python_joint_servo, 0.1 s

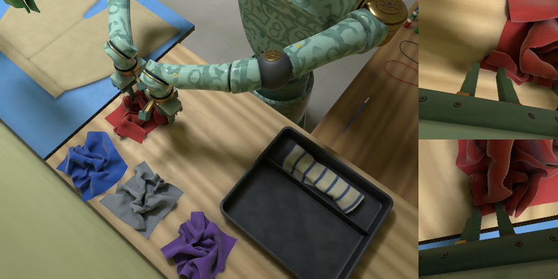R joints 92 45 -88 92 113 -100 -12, 560 -246 17, 0 2 -100, 100 -1 0, 26. L joints 103 -17 -109 44 130 -92 84, 562 -103 28, 0 1 -100, -6 -100 -1, 30. Torso joints 214. Base. Camera 856 304 933, -32 -26 -91, -65 76 1
right.servo_j([1.608, 0.780, -1.541, 1.601, 1.965, -1.738, -0.203])
right.gripper.move(0.026)
left.servo_j([1.801, -0.295, -1.901, 0.775, 2.276, -1.605, 1.459])
left.gripper.move(0.030)
torso.move(0.214)
base.move(0.000, 0.000, 0.000)

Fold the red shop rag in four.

left.servo_j([1.783, -0.305, -1.910, 0.752, 2.268, -1.593, 1.486])
